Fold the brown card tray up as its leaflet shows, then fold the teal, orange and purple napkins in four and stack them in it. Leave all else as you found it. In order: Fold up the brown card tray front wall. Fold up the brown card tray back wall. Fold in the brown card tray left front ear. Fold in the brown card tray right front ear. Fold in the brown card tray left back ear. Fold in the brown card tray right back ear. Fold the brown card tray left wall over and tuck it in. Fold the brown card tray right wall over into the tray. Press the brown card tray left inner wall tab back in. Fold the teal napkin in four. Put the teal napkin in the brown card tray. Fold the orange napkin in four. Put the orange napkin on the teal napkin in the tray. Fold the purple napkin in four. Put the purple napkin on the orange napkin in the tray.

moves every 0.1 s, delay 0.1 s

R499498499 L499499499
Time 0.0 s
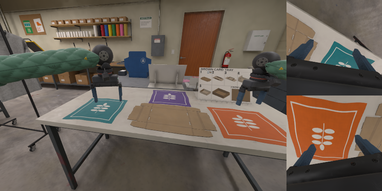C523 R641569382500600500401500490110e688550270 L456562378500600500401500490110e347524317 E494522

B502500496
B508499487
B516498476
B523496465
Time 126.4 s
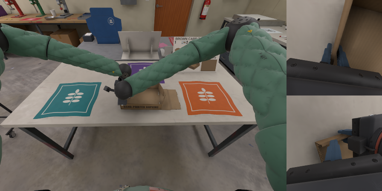C546 R465630373477580555503444583000e591534362 L464645389484599501599516497016e370529347 E500545

L501499499500500501510
L501498498500500501504
hold
hold
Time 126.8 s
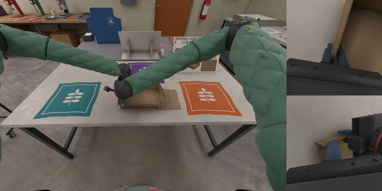C546 R465630373477580555503444583000e591534362 L464645389486599501599514497016e369529346 E500545

L501498499500500502506
hold
hold
hold
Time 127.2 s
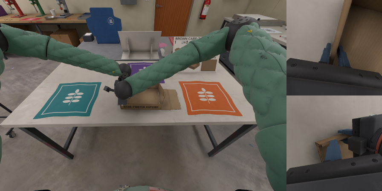C546 R465630373477580555503444583000e591534362 L464645389485599501599515497026e370529347 E500545

L501499499500500501506
hold
L501499500500500500500
hold
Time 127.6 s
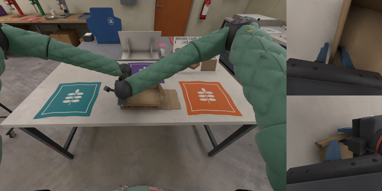C546 R465630373477580555503444583000e591534362 L464645389484599501599516497032e371529347 E500545

hold
hold
R501506499
R501503499
R501500499
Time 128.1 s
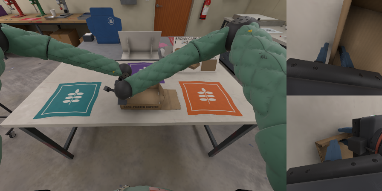C546 R465630372477581554503445583000e591534362 L464645389484599501599516497032e370529347 E500545

R501497499
R501494499
R501492499
R501493499
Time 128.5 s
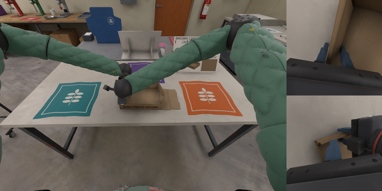C546 R465629372477581554503445584000e591533361 L464645388484599501599516497032e371528346 E500545

hold
hold
hold
L501500499500500497496
L502500499500500495500
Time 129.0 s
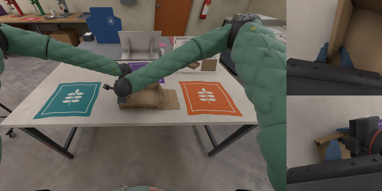C546 R465628372477581554502445584000e591532361 L464645388485599501599515497032e369529346 E500545

L501500499500500497496
L501500499500500499496
hold
L501500499500500500496
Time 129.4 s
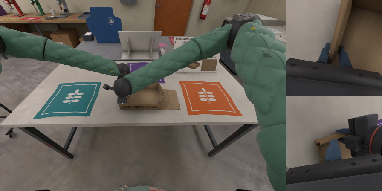C546 R466628372477581554502445584000e592532361 L465645388490599500599510497026e368530345 E500545

hold
L501499499500500501496
hold
L501499499500500500496
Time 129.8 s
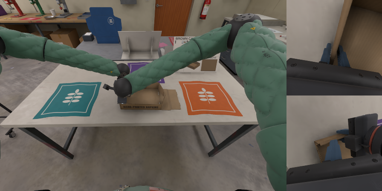C546 R466628372477581554502445584000e592532361 L465645388489599500599511497019e368530345 E500545

hold
L500499499500500501496
hold
L500499499500500501496
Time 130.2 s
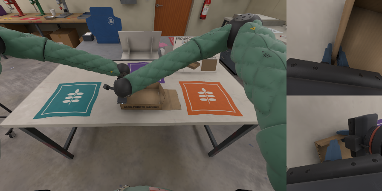C546 R466628372477581554502445584000e592532361 L465645388490599500599510497014e367530345 E500545

hold
L500499499501500501496
hold
hold
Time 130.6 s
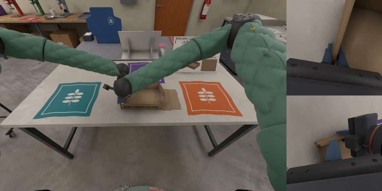C546 R466628372477581554502445584000e592532361 L465645388491600500600509497013e367531344 E500545

R501501499 L501499499
R501504499
R501504499
R501503499e498503501
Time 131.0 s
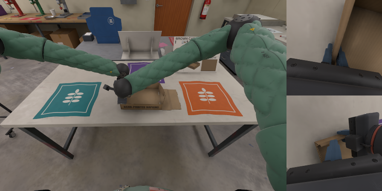C546 R466629372477581554502445584000e592533361 L465645388491600500600509497013e367531344 E500545

hold
hold
hold
R501502499
R501504499
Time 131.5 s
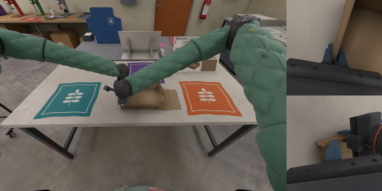C546 R466630372477581554503445584000e591533361 L465646388491600500600509497013e367531345 E500545

hold
hold
R501506499
R501507499
R501507499 L500499499500500502500
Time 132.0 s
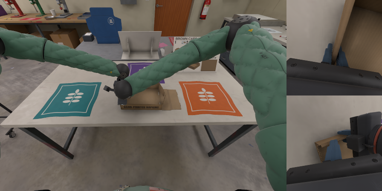C546 R465630372477581554503445583000e591534362 L465646388491600501600509497013e367531345 E500545

hold
R501507499
hold
hold
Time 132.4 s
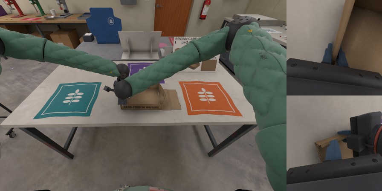C546 R465630372477581555503445583000e591534362 L465646389491600501600509497013e367531345 E500545

R501509499
R501510499
R501510499
R501510499
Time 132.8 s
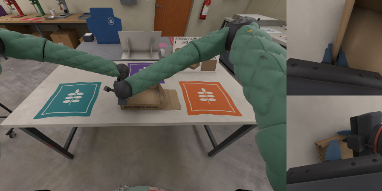C546 R465630373477580555503444583000e591534362 L465646389491600501600509497013e367531345 E500545

hold
hold
hold
hold
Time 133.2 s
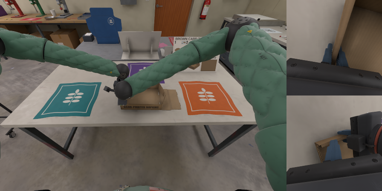C546 R465630373477580555503444583000e591535362 L464646389491600501600509497013e367531345 E500545

R501512499
R501513499
R501513499
R501513499
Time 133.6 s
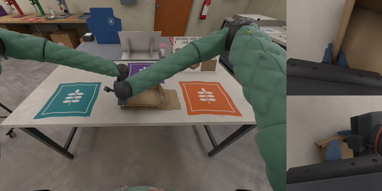C546 R465631373477580555503444583000e591535362 L464646389491600500600509497013e366531345 E500545

hold
hold
hold
hold
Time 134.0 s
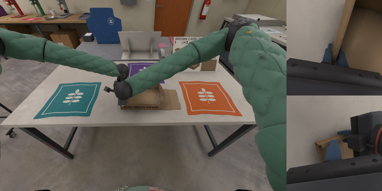C546 R465631373477580555503444583000e591535362 L464646389491600500600509497013e366531345 E500545

hold
hold
hold
hold
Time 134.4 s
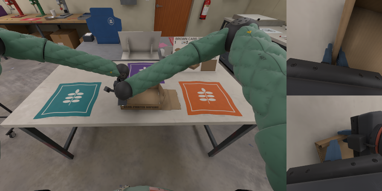C546 R465631373477580555503444583000e591535362 L464646389491600500600509497013e366531345 E500545

R501514499
R501515499
hold
hold
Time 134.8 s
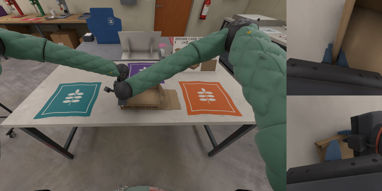C545 R465631373476580555503444583000e591536362 L464646389491600500600509497013e366531345 E500545

R501512499
R501508499
R501505499
R500502499
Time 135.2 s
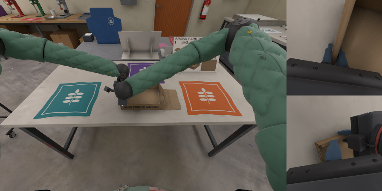C546 R465631373477580555503444583000e591535362 L465646389491600500600509497013e367531345 E500545

R500499499
R500496499e499497500
R500494499e501496500
R500492498e502497500 L501498499
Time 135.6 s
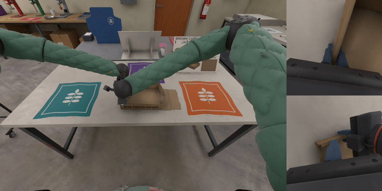C546 R465630372477581554502445584000e591534361 L465645388491600500600509497013e366531344 E500545

R501494498e502499500
L501500499500500502505
L500500499
hold
hold
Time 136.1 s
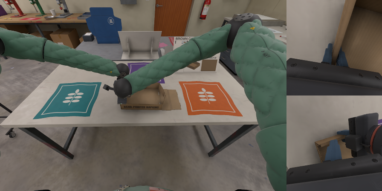C546 R465628372477581554502445584000e591532361 L465645388492600500600508497012e366531344 E500545

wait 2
L501499499500500502510
L501499499500500501512
L501499499500500500500
L502498499500500499506
